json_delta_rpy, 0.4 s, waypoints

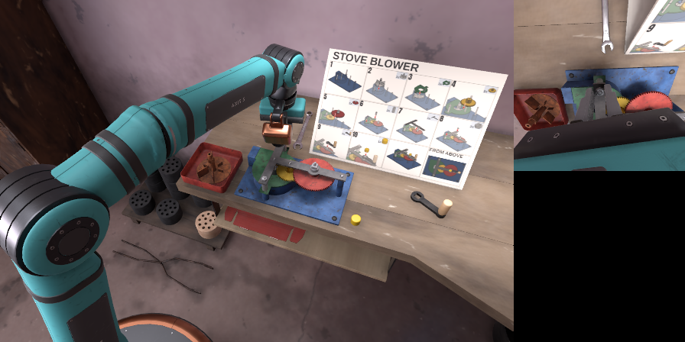R 772 21 904, 0 0 -100, 46 -89 0, 20. Camera 235 -382 1583, 45 44 -77, 63 -78 -7

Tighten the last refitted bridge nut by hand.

{"arm": {"position": {"x": 0.2, "y": -0.3, "z": 0.5}, "rotation": {"roll": 0.1, "pitch": 0.1, "yaw": 59.8}}}
